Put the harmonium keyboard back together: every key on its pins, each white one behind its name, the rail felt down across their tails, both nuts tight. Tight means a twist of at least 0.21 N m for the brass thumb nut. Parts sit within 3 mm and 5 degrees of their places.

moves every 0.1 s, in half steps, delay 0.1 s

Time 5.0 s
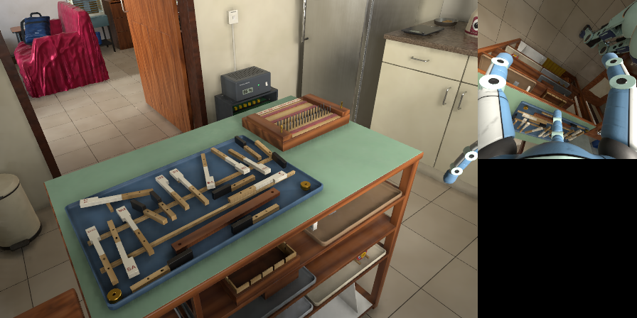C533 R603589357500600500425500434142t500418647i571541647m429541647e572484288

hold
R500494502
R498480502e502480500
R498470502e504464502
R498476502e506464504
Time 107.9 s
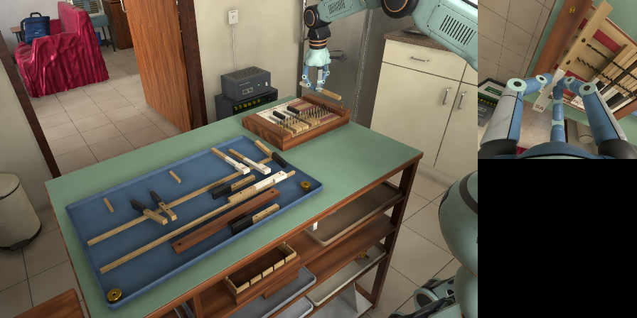C533 R565620547505600504418506443006t500482647i504505646m493505644e600534470

hold
hold
hold
hold
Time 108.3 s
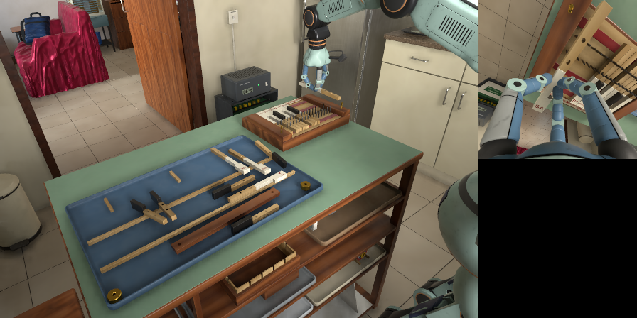C533 R565620547505600504418506443006t500482647i504505646m493505644e599534470

hold
R500514498498498500500
R498526498496496498500
R498530500
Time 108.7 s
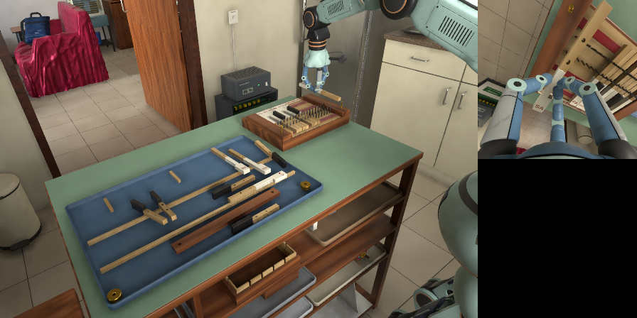C533 R565622546505600503418506442006t500482647i504505646m493505644e599534470

R498528500498498500500t500517492i490487492
R500522498
R500514500
R500510500
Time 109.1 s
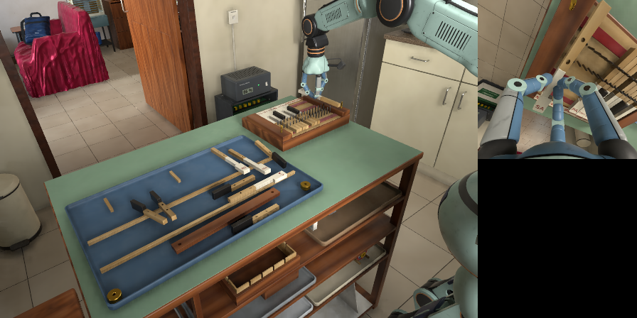C533 R564627546505600502419506441006t500483647i504505646m493506644e599539471

R500512500
R500514500498500498500
R500514502496500498500
R498516504492500495500
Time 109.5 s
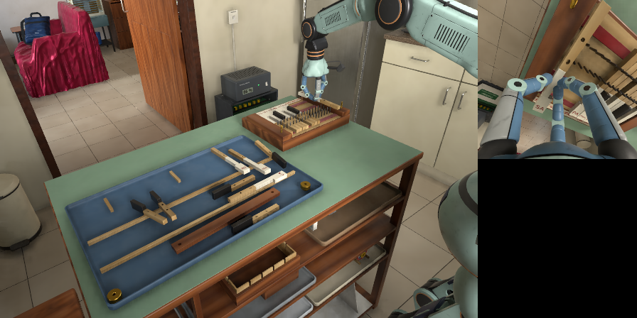C533 R564630546506600501419506441006t500483647i504505646m493506644e598541472

R498516502490500493500
R500510500492502493500
hold
R500502500
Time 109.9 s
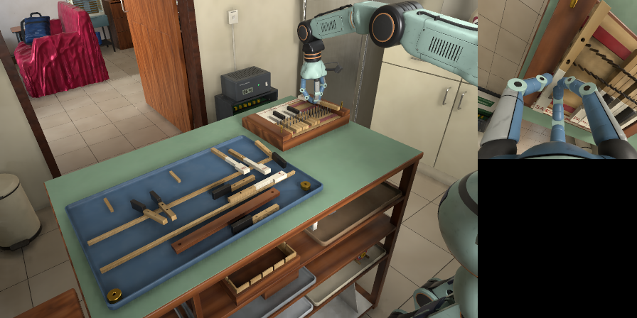C533 R564632547510599495419506442006t500483647i504505646m493506644e597552474

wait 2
R500500500t500508496i495493496m506495496
R500498500t500501500i499500500m501500500
Rt500498500i502501500m498501500
R500494500t500496500i504502500m496502500
R500478500500504500500t500490499i514507500m490505500
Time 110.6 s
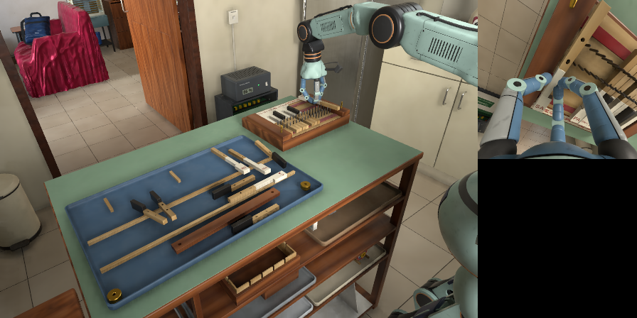C533 R564632547510599495419506442010t500481647i505507647m492507645e597552474

R494464494500508500500t500490499i518507500m490505501
R472458470502524502500t500496500i513505500m491504502
R446458444502546502500t500502500m494502501
R427470423502566502500m496501501
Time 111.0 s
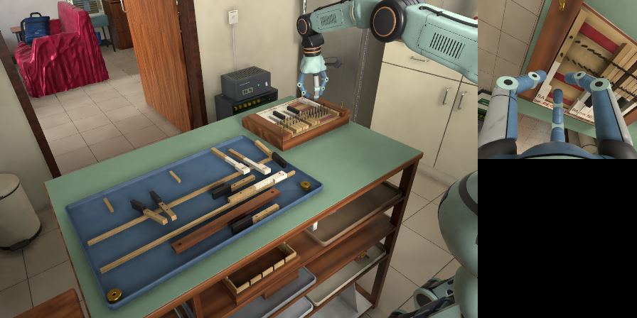C533 R562626544509599495414505449033t500471646i520513646m482511645e596546472

R416486412502580502500
R416494412504588502500
R421498417504592502500i500499500
R425500421504592502500
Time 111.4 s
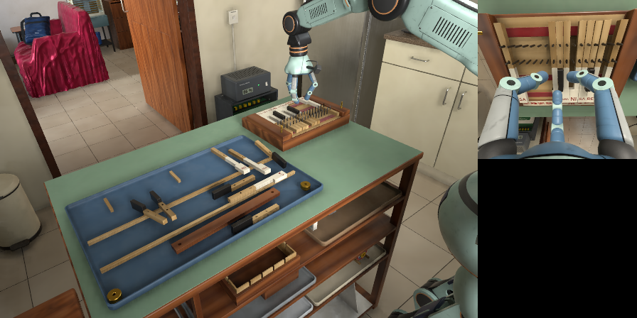C533 R545622527505600494400505503034t500475647i522513646m479512646e589532463

R429500425504590500500
R429500427504592500500
R431498427504594500500
R433500427502592498500
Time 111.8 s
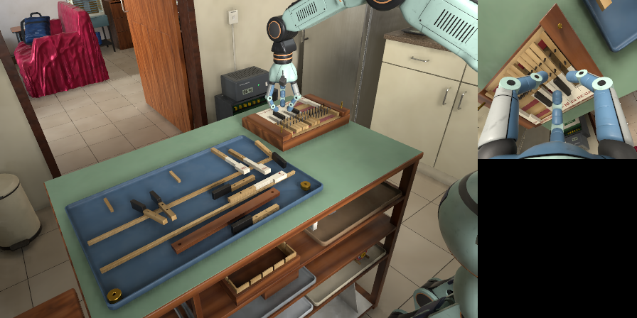C533 R528622510501600496425503566034t500475647i522512646m479512646e583525454

R431500427502592498500
R429500427502592496500
R429500427502592496500
R425500423500592496500
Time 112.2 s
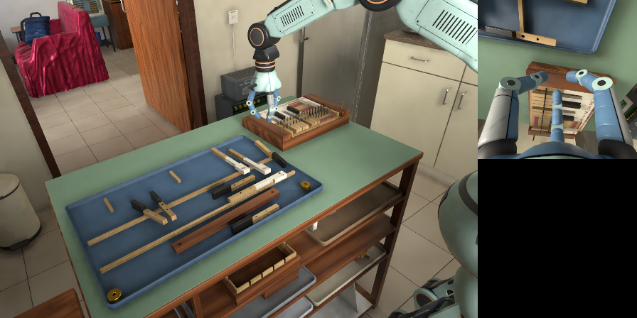C533 R513621495501600498483502599034t500475647i522512646m479512646e575525446

R423504419500592496500
R419514417500588496500
R419526417500584496500
R436546434498568498500
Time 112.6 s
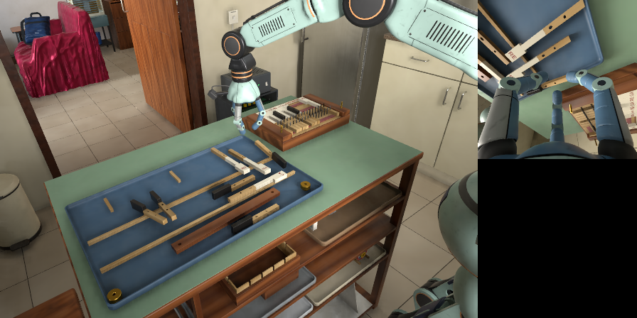C533 R497623477503600498549500587034t500475647i522512646m479512646e565532438

R459560455498550500500
R481554481500530500500
R494540496500516500500
R498520500
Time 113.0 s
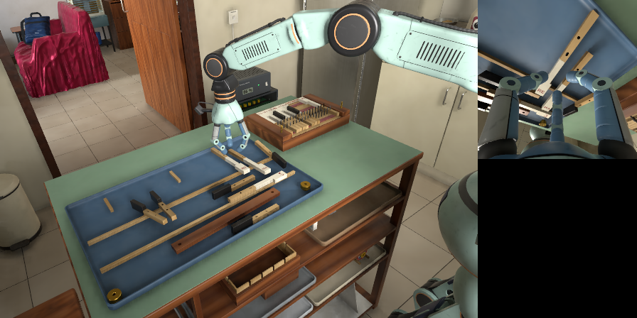C533 R487633467504600496578499562034t500475647i522512646m479512646e559544434

hold
hold
hold
R504510500500502500500
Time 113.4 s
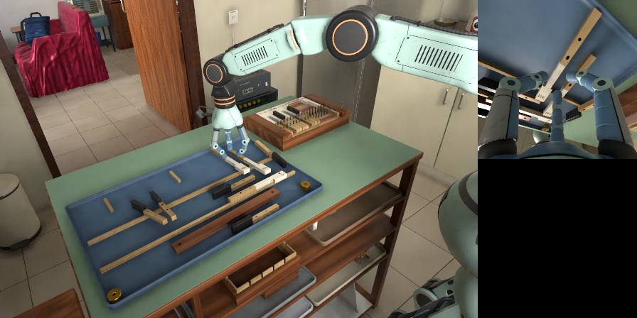C533 R486636467504600495580500560034t500475647i522512646m479512646e558546434

R504520500
R504526500
R500524500
R500520500
